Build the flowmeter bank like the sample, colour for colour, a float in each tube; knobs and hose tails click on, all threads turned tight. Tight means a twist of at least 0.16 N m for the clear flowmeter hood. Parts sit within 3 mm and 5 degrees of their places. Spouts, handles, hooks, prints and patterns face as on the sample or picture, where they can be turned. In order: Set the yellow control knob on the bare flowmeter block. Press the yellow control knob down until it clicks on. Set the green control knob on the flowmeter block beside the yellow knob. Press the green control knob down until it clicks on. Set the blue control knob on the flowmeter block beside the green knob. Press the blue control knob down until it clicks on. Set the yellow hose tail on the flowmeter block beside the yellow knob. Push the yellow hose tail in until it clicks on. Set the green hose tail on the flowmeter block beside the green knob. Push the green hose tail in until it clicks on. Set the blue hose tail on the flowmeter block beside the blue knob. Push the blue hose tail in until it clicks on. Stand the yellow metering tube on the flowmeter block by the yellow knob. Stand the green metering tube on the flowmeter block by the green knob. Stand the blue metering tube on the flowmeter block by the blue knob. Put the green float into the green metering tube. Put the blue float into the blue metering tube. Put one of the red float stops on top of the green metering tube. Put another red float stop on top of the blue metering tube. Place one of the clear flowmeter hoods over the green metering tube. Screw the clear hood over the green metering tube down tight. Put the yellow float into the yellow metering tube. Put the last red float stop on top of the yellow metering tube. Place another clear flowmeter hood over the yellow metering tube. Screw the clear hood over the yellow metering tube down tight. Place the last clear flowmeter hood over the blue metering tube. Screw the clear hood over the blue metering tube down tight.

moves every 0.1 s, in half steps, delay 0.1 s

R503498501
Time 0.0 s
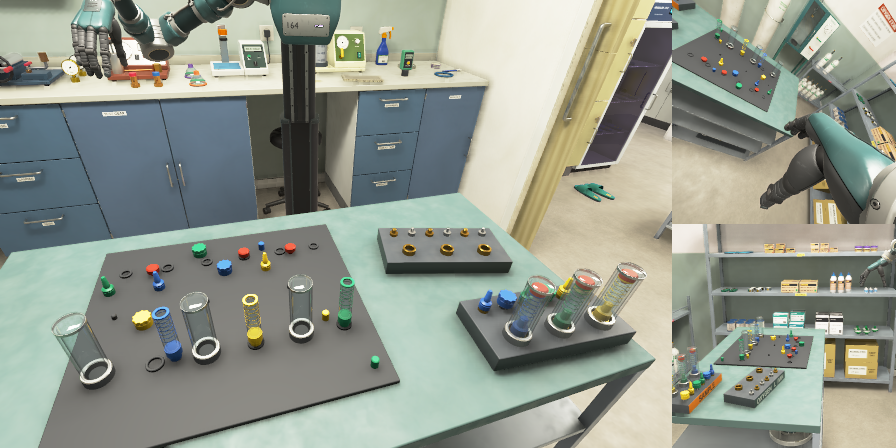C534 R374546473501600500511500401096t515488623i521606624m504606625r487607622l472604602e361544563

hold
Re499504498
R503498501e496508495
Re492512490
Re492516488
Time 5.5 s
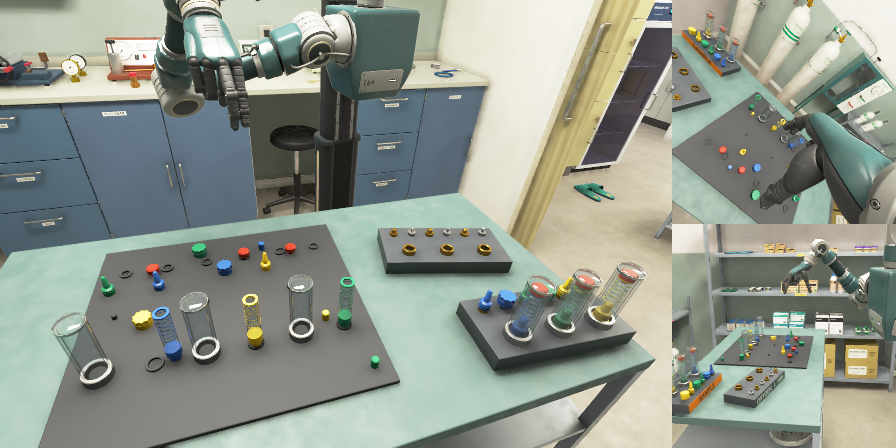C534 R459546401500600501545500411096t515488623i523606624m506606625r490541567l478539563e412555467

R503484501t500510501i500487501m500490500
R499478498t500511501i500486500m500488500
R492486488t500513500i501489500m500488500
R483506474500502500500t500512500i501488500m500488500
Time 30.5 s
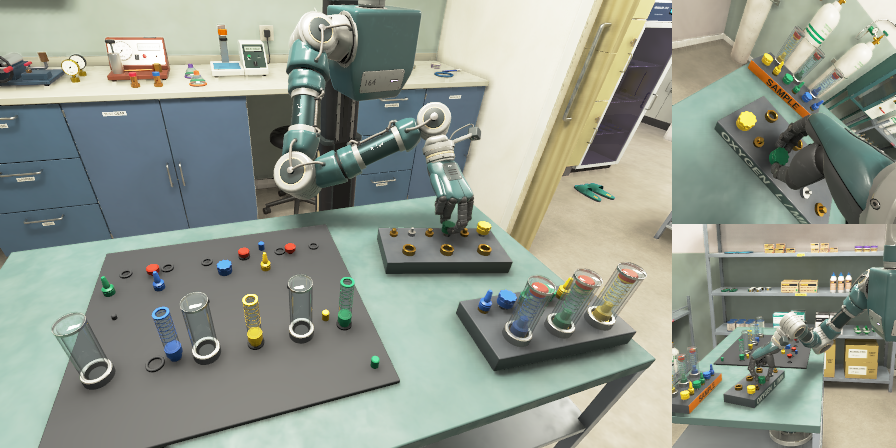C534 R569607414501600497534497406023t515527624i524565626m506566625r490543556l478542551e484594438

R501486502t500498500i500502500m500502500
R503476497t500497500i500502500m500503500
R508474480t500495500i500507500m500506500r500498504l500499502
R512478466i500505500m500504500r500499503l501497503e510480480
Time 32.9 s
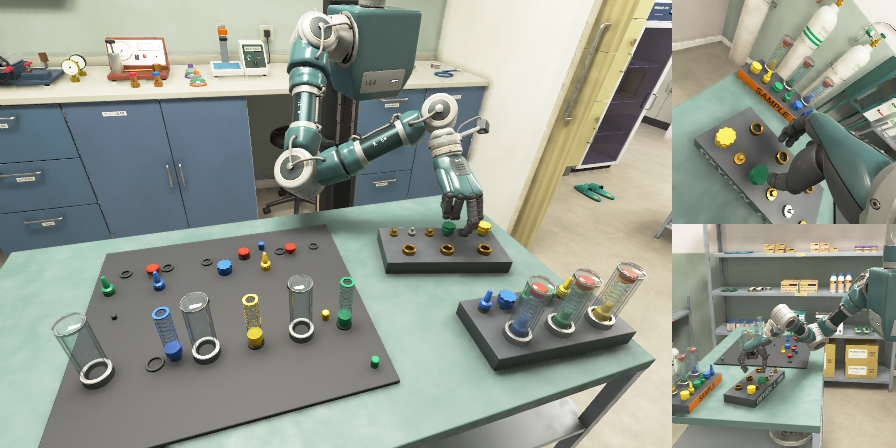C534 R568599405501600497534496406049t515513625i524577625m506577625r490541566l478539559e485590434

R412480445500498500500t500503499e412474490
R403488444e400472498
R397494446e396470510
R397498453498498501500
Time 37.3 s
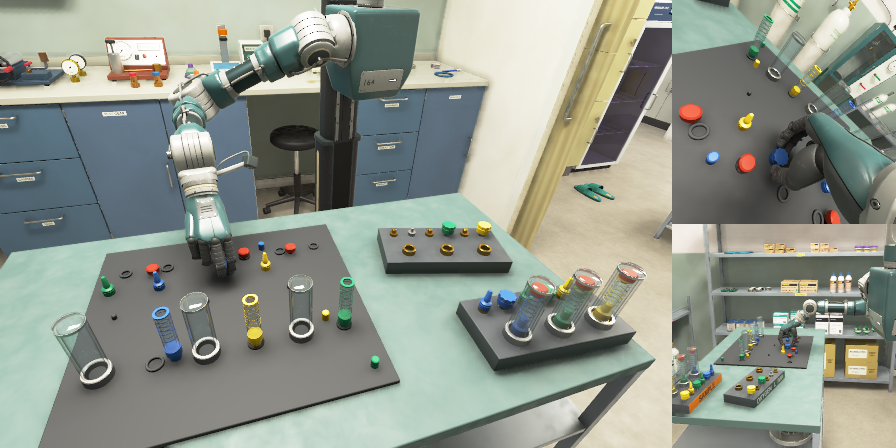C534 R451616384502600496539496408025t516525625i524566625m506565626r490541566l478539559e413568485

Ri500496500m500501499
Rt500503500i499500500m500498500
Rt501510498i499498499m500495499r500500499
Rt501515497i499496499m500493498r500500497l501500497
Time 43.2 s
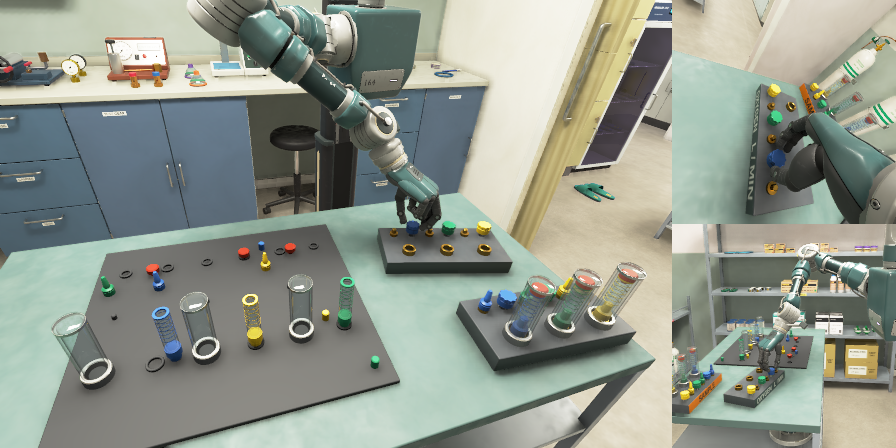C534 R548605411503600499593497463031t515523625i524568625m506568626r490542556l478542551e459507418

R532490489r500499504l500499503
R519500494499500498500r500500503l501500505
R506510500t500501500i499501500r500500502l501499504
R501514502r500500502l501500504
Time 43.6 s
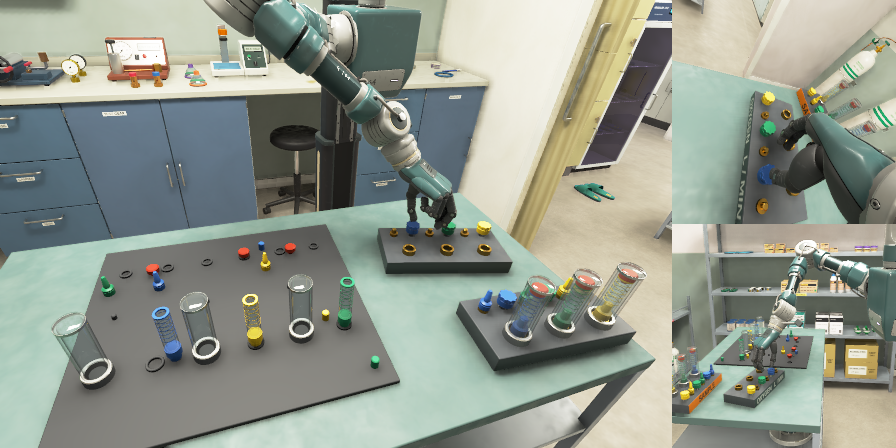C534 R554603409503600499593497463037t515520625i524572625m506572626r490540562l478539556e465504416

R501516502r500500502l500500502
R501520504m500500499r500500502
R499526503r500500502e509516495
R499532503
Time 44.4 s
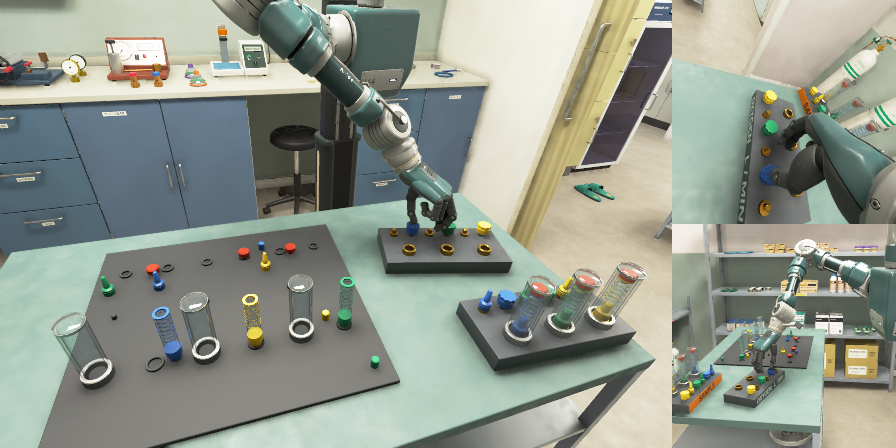C534 R554604409502600499593497463037t514521624i523573625m506572625r490540566l479539559e468503416

R498528501
R498518501t502504500i500498500m500498500
R498504501t502510499i500495499m500496499r500500498l500500498
R495482498499502496500t502515497i500492498m500493498r500500497l501500497
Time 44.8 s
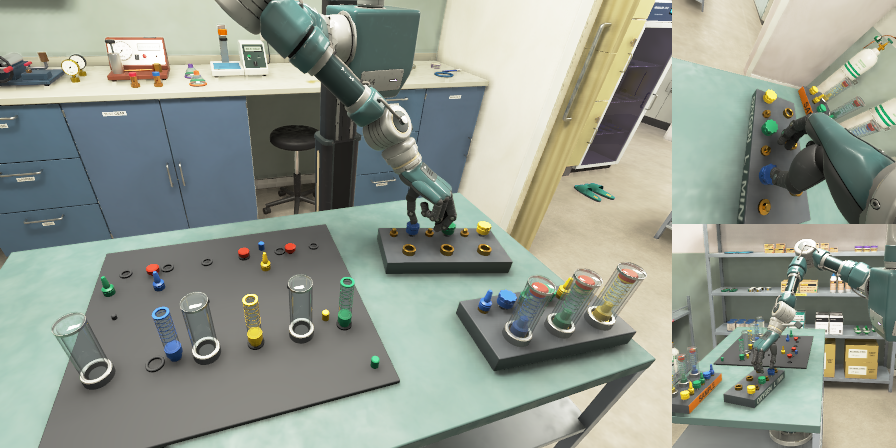C534 R554604409502600499593498463035t514521624i523571625m506571625r490540566l479539559e468503416

R489462493499504496500t500499501i500502501m500502501r500500501l500500501
R471454482499510496500i500505501r500500502l500500502
R449460469499518498500
R430474454497526499500t500497500m500501500
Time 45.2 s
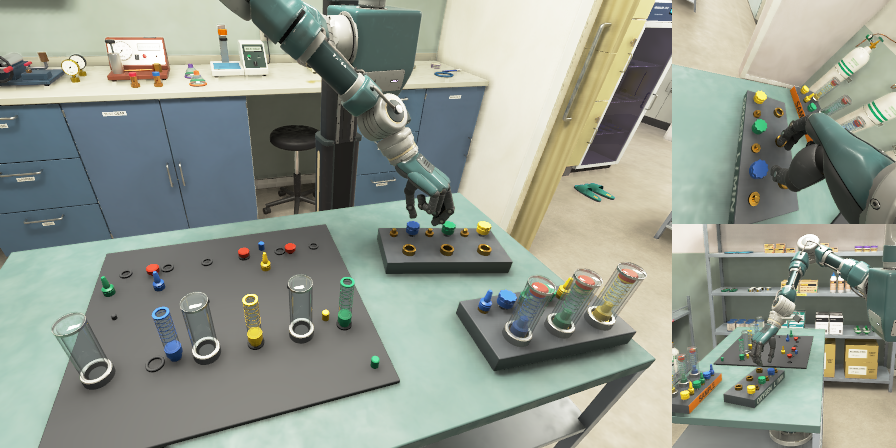C534 R550598406503600499591496458034t515523625i523571625m506572625r490540566l479539559e464498419

R417482448498530501500
R409490449500532500500
R405494452500534500500
R404498459500534500500e431508540
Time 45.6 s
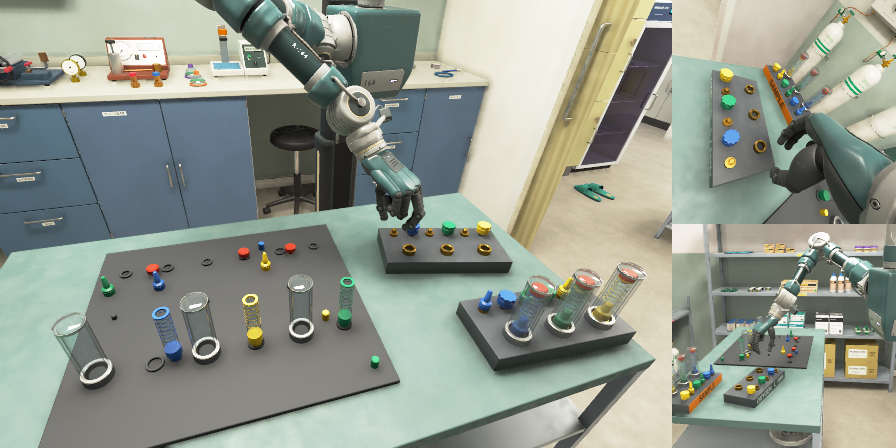C534 R532594395504600498579496439036t515522624i523572625m506572625r490540566l479539560e450496426

R401500464499534503500e434508543
R399500471499534503500e432516548
R395502477499536503500e429522554
R393504484498536501500e433524557
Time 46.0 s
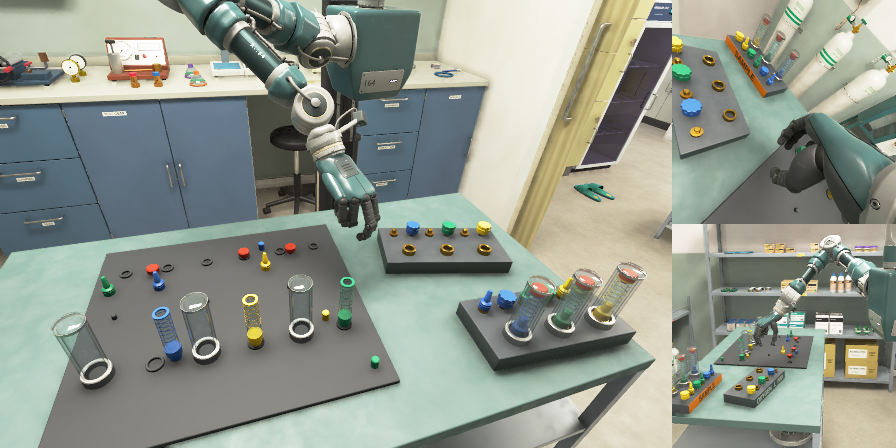C534 R511595388503600497562496422036t515522624i523572625m506572625r490540566l479539560e435498436

R393506490498534501500
R396510497499532503500
R397512501501532502500
R401518506501532502500
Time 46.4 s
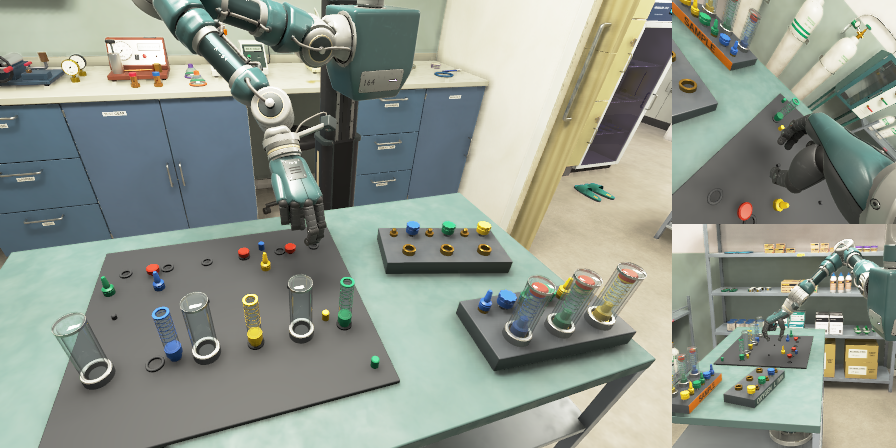C534 R489597386502600496542495409036t515522624i523572625m506572625r490540566l479539560e422503448

R408524510499528503500
R432532511499520503500
R458536508499512503500
R482530504500506500500
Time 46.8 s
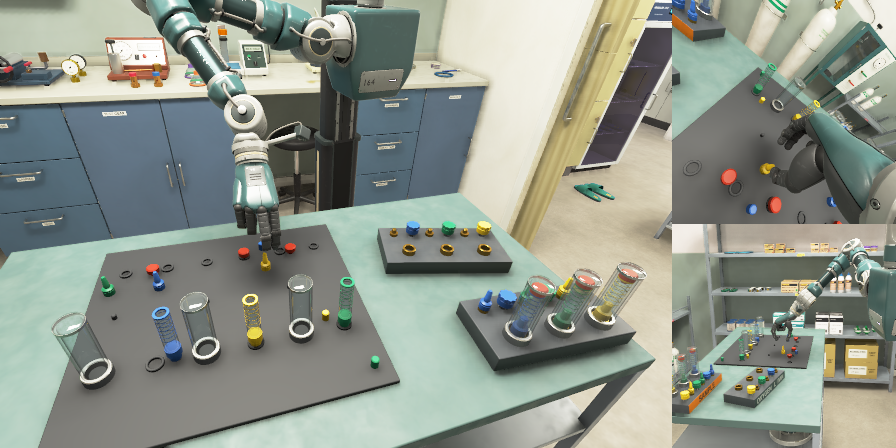C534 R472602387501600496525495403036t515522624i523572625m506572625r490540566l479539560e417503457

R495518504
R499508503
hold
hold
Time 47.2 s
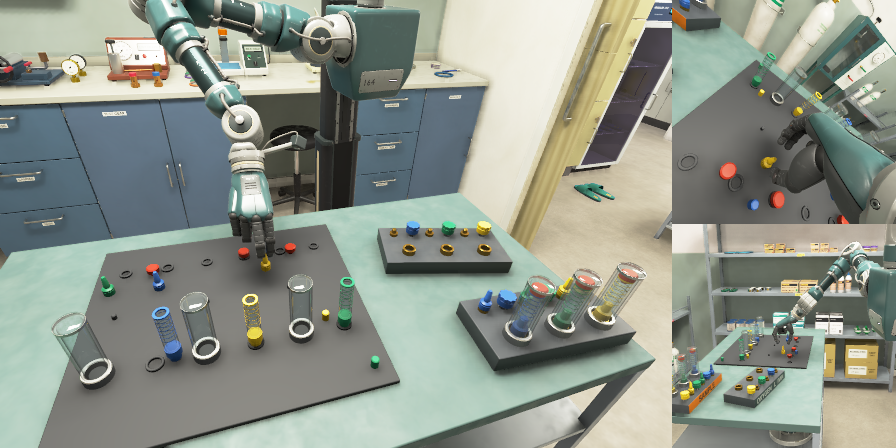C534 R470606387502600496524496403036t515522624i523572625m506572625r490540566l479539560e416506457

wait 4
R501518504t500505500i500496500m500495500
R501540504
R501552504t500505500i500495500m500495500
R501548504t500504500i500495500m500495500
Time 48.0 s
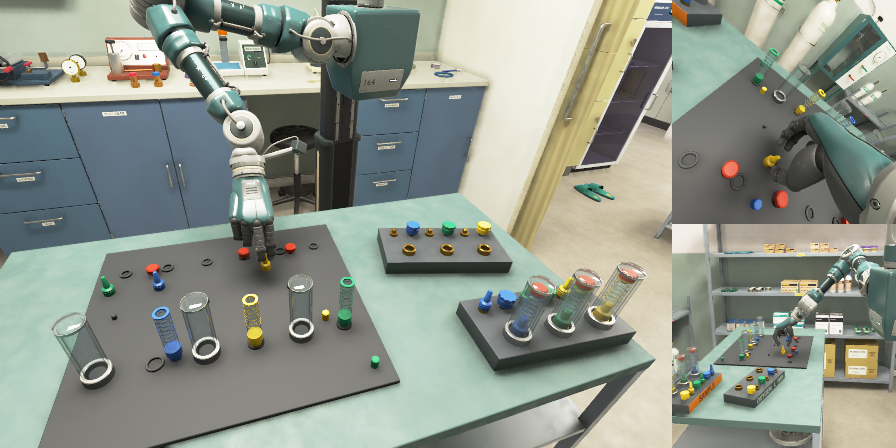C534 R470610388501600496524496403029t515525624i523569625m506568625r490540566l479539560e415510456

R501532504t500504500i500495500m500495500
R501516502t500504500i500495500m500495500
Rt500504500i500495500m500495500
Rt500504500i500495500m500495500
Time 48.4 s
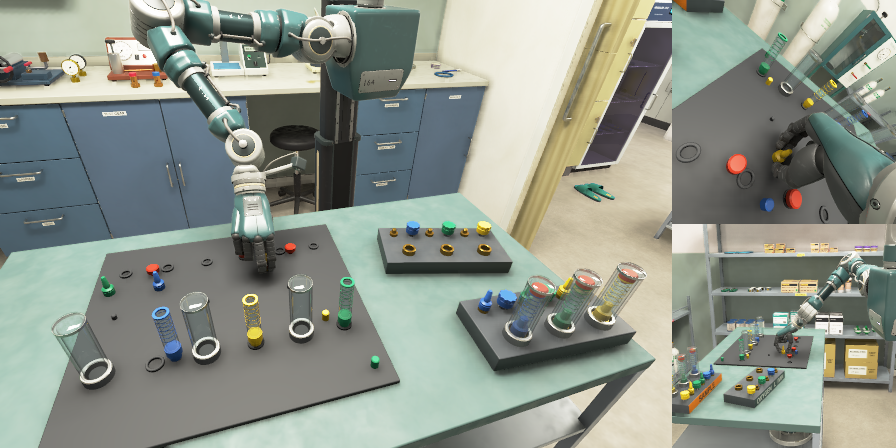C534 R470617388501600496524496403018t515530624i523563625m506562625r490540566l479539560e414517455

Rt500499500i500495500m500499500
Rt500501500i500499500m500499500
Rt501508498i500498499m500496498r500500499l500500499
Rt501515496i499496498m500493497r500500497l501500497
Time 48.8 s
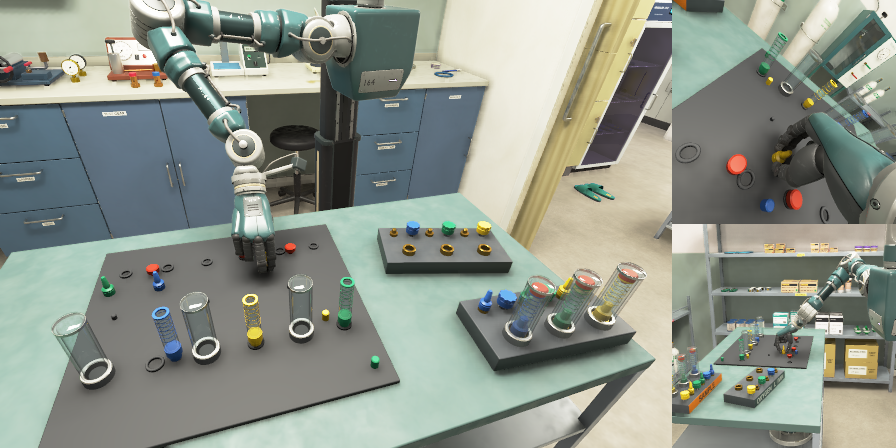C534 R470617388501600496524496403015t515530625i524559626m506560626r490540566l479539560e414517455

Ri499495498
Ri499494498r500500497l501501497
R501496504m499493497r500500497
R503486503r500500497l500500498
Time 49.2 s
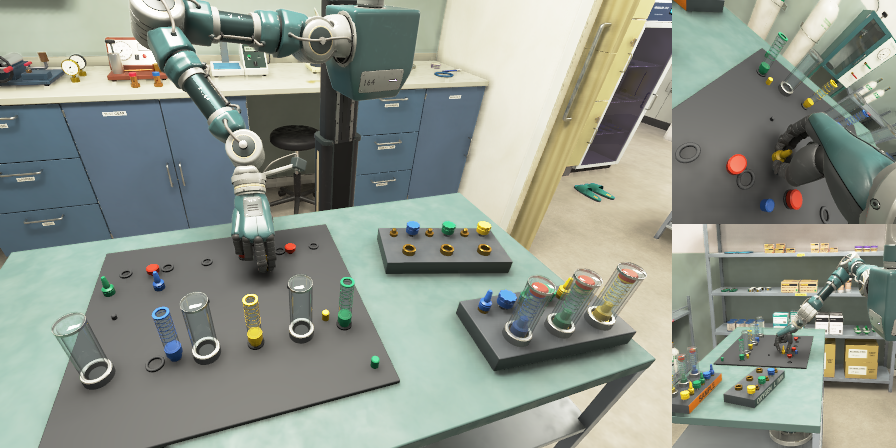C534 R470618388501600496524496403012t515533624i524559625m507559625r490540563l479539557e414517455

R504474501t501513496r500500497l500500498
R520464495
R539460489r500501497l500501498
R569462481
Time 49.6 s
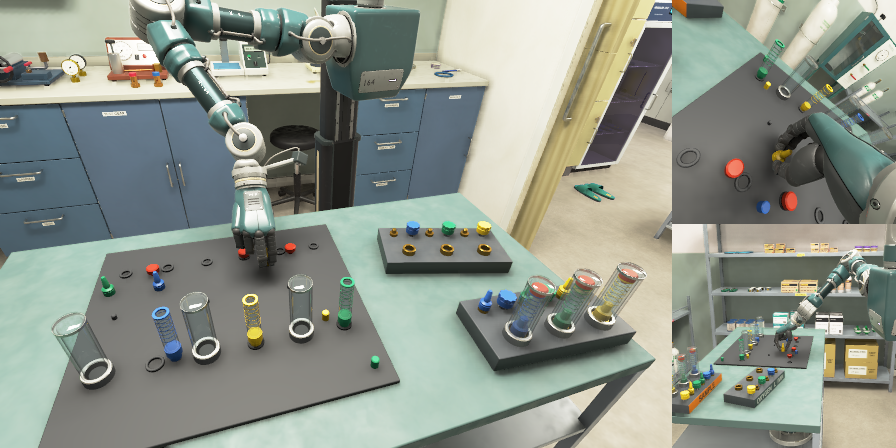C534 R472613387501600496524495403011t516533624i524559625m506559625r490540559l479540554e414515455

R590468474
R602474476i499494498r499501499l500501498
R603478480
R607480487i499493498r500501499
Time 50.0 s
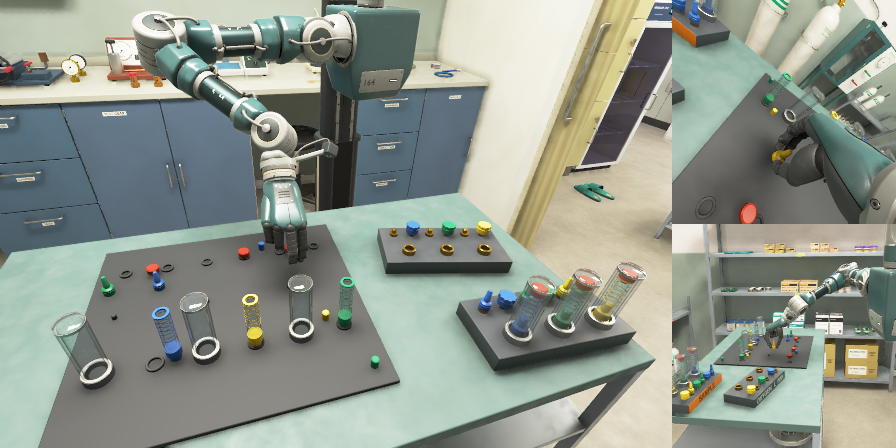C534 R488606382501600496524496403011t516533624i524559625m506559625r490541557l478541552e415534451

R609480492r500502499
R612482500
R610484507
R610486513
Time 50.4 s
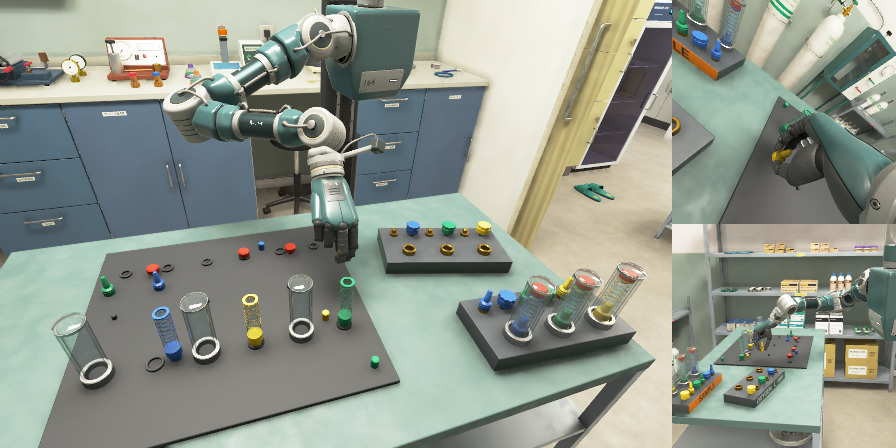C534 R511602379501600496524496403011t516533624i524559625m506559625r490543556l478542551e430564443

R608486520
R607486529
R603488537
R602488546
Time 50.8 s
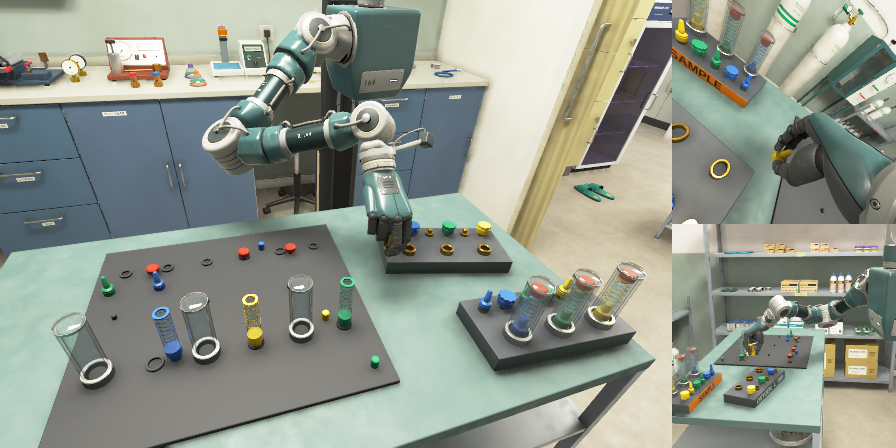C534 R534599383501600496525496403011t516533624i524559625m506559625r490543556l478542551e451576433

R598490551
R596492558e592518484
R591494564
R589496569500498500500
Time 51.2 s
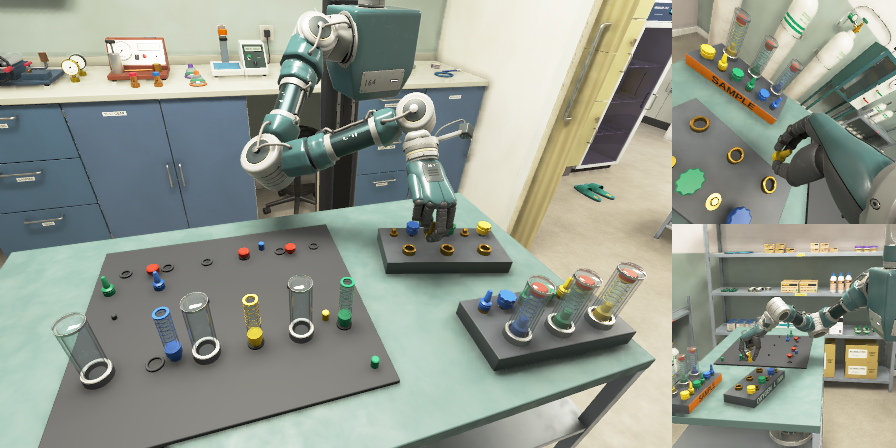C534 R554598392501600496524495403011t516533624i524559625m506559625r490543556l478542551e471582429

R584502573t500514495m500493497
R578510573
R567518568
R547526552e543512515
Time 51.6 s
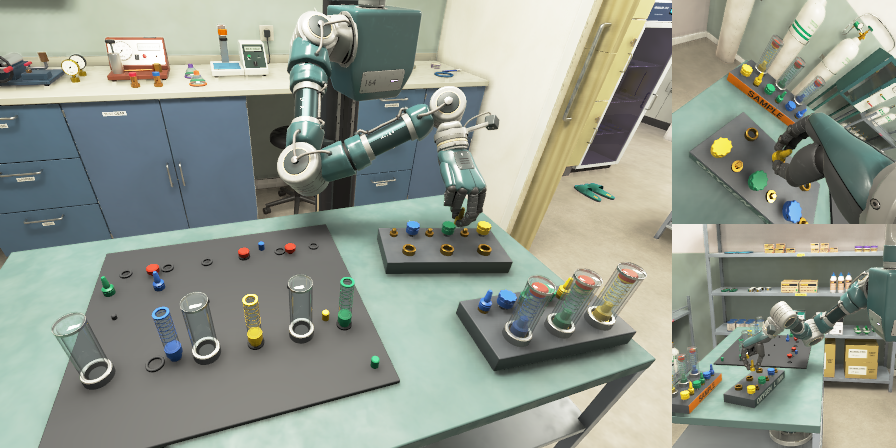C534 R572598407501600495525495403011t515533624i524559625m507559625r490543556l478542551e489586430

R528530533
R511526515t501515495i498492497m499492497
R505518509
Rt502516495
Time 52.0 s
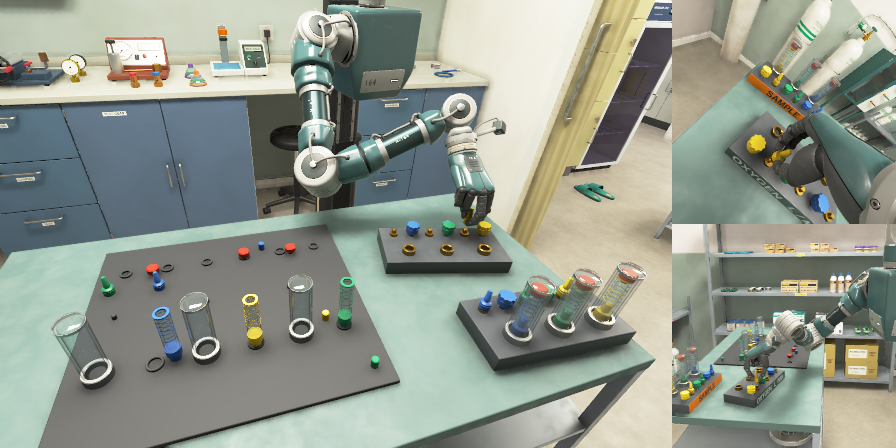C534 R579604414501600495525495403011t515533624i524559625m506559625r490543556l478542551e495589433

hold
hold
hold
Rt501512497i499494498m500494498
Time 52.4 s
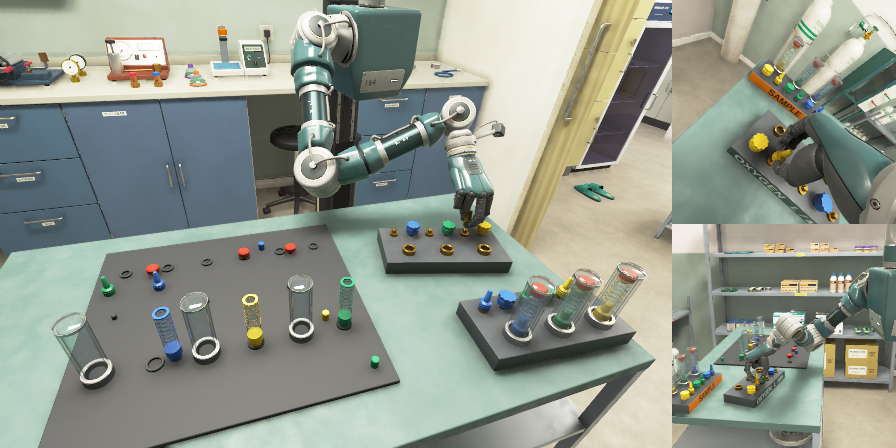C534 R579604414501600496525495403011t515533624i524559625m506558626r490543556l478542551e495589433

hold
Rm500494497
hold
hold
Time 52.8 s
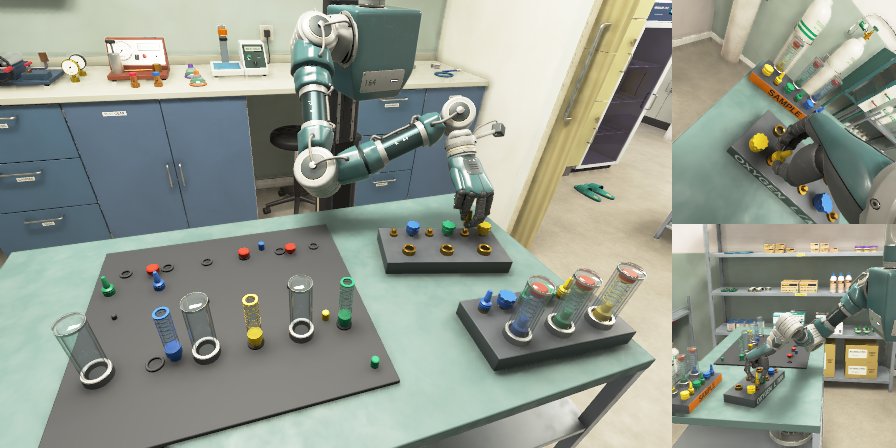C534 R579604414501600496525495403011t515532624i524559625m506558626r490543556l478542551e495589433

R499504503499500504500
R499508503
R501512502499500504500
R501514502
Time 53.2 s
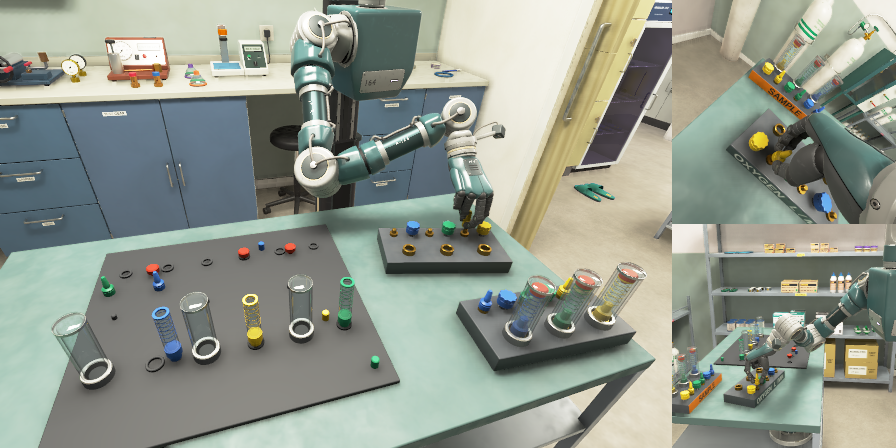C534 R579605414499600495525496403011t515532624i524559625m506558625r490543556l478542551e495589433

R501516502
R501514504
R501510504
hold
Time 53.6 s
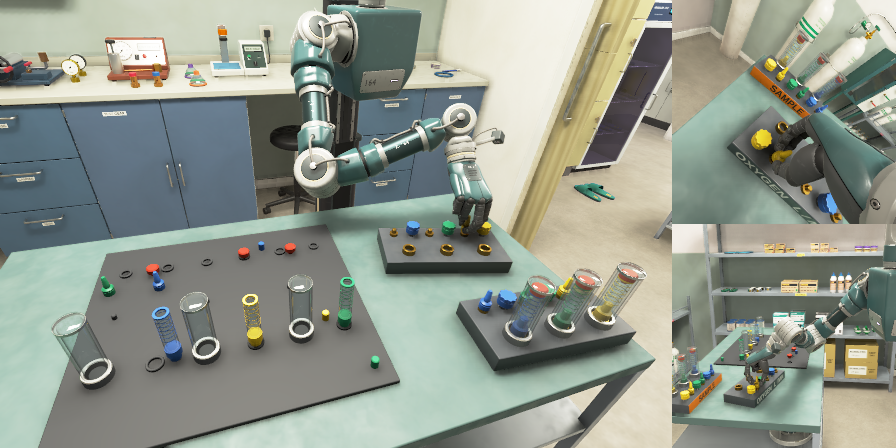C534 R579608414498600495525496403011t515532624i524559625m506558625r490543556l478542551e495590434

hold
Rt500510497i499495498m500495498
R499498503t500503499i500498499m500498499
R499496503t500499500i500501500m500501500
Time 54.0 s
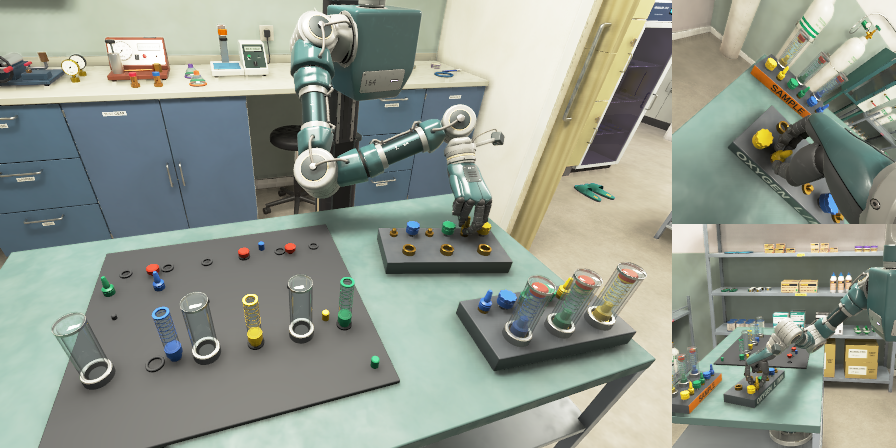C534 R579609414498600495525496403012t515532624i524559625m506559625r490543556l478542551e495590434

R501494504t500499500i500501500m500501500
R501488504t500498500i500502500m500502500
R501482504t500498500i500502500m500502500
R501484504t500495500i500505500m500506500r500499501l500499501
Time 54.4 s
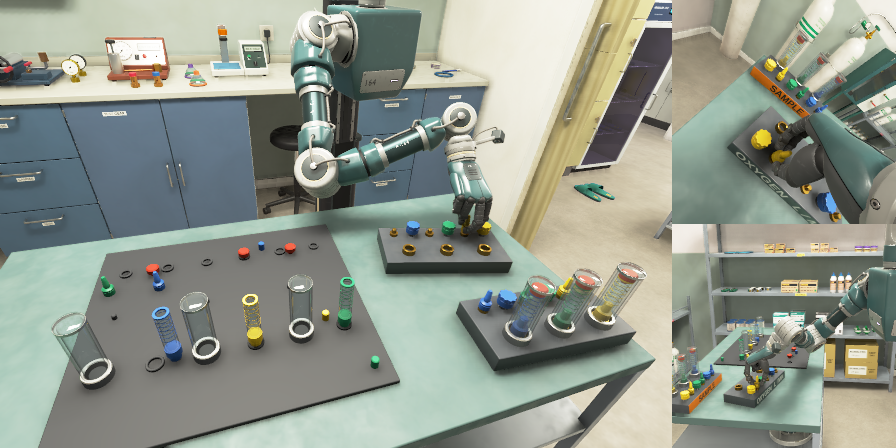C534 R579607414498600495525496403016t515530625i524561625m506561626r490543556l478542551e495590434

Rt500497500r500499502
Rr500498506l501498505
Rr500499504l501499504
R501500502t500504500i499497500m500496500r500499507l501499507
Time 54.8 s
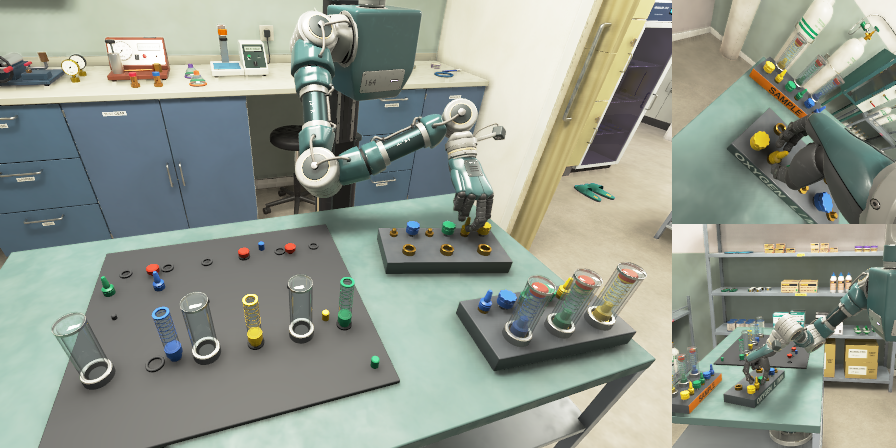C534 R579606414498600495525496403024t515527624i524566625m506567626r490541560l479540554e496589433

Rt500506500i499495500m500494499
R501502502i500495500m500494499
Rt500505500i500495500m500494500
R501504502t500505500i500495500m500495500
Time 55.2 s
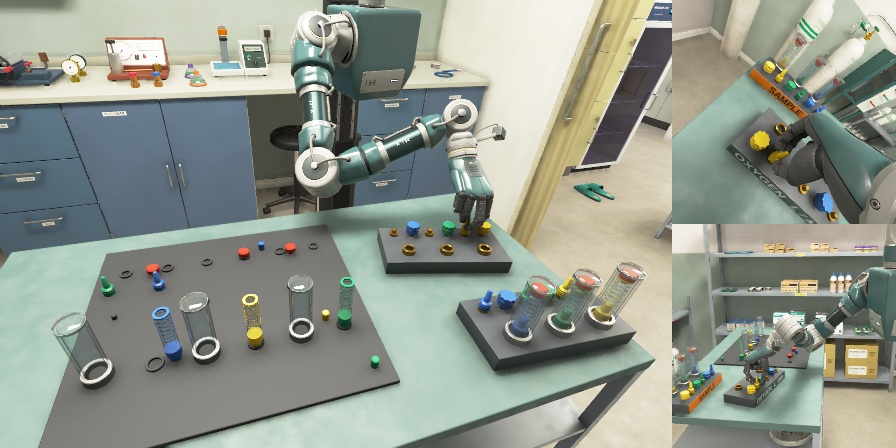C534 R579606414498600495525496403013t515532625i524561625m506561625r490540566l479539560e496589433

Rt500501500i500499500m500499500
R501504504t500504498i500498499m500498498r500500499l500500499
R501512504t500507497i499497499m500497498r500500497l500500497
R499520504
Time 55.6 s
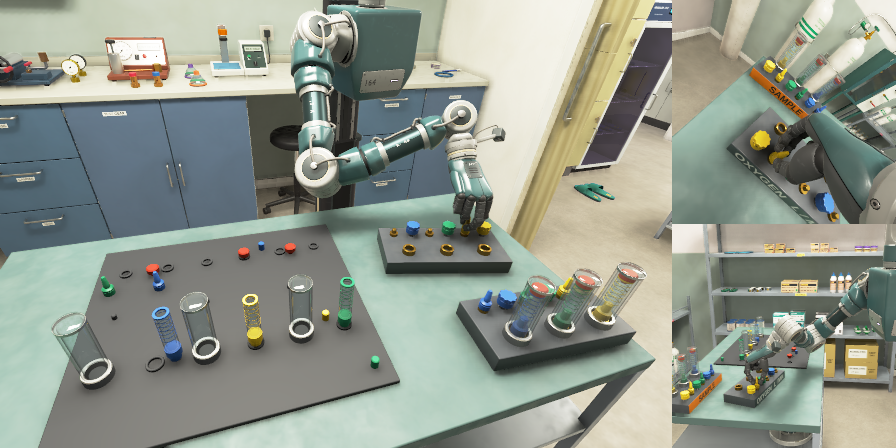C534 R579607414498600495525496403007t515536624i524557625m507559625r490541565l479539559e496589434

R499526504t501506498r500500497l501500497
R499532504t501507498i500497499m499496498r500500497
R499530504t501508498m499495499l501501498
R499530504m500495499r500500497l500500498
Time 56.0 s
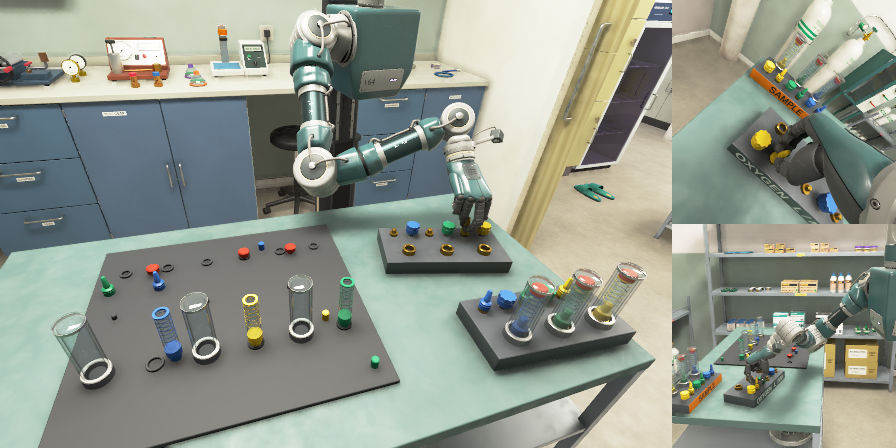C534 R579608414500600494525494403006t515537623i523557625m506559624r490540561l479539556e495590434

Rt501505499i499498499m500496499l500500498
Rt501504499m500497499r500501498l500501498
R499528503i500499500l500501499
R499516503t501499500i500502500m500501500r500500501l500500501
R499502503t501491501i500509501m500508501r500498503l501498503
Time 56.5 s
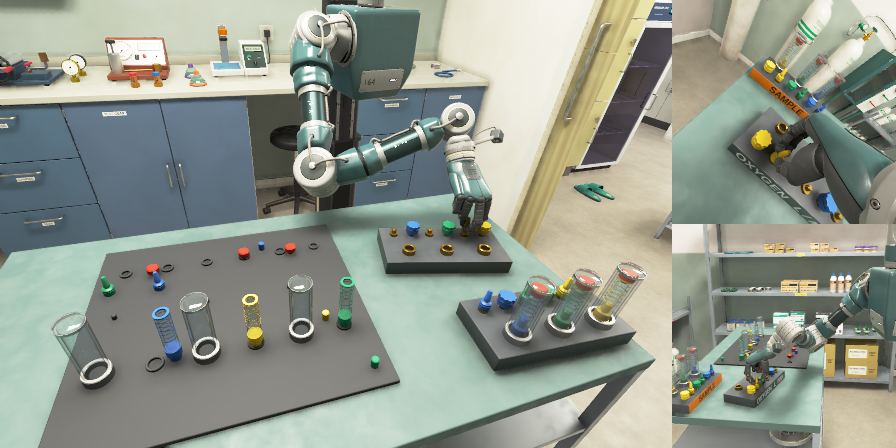C534 R579608414500600494525495403007t514537623i523558625m506559624r490541558l479540553e495590434

R499500503t500485502i501513501m500512501r500499506l500499505
R499496503t500485502i500513501m500511501e498494494
R499482504i500507500r500501503l500500503e501490491
R499468504t500497500i500502500r500500502e507486489
